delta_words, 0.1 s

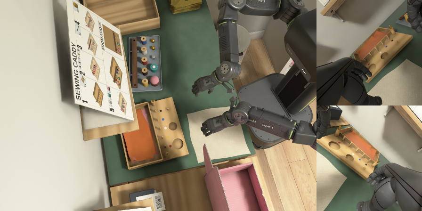R 149 1319 563, -1 100 0, -99 -1 -17, 45, tips 12 10 105, 17 68 106, 3 68 106, -11 69 102, -23 70 91. L 177 1320 400, -1 100 0, 99 1 17, 46, tips 13 -10 104, 17 -69 105, 3 -68 105, -11 -69 102, -24 -71 92. Base. Camera 1458, -4 93 36, 100 4 0

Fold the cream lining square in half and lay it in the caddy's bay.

R left 2 down 1 tipaway 0 open 1t500500500i500500500m500500500r500500500l500500500 L left 2 down 1 tipaway 0 open 1t500500500i500500500m500501500r500500500l500501500 B471513510
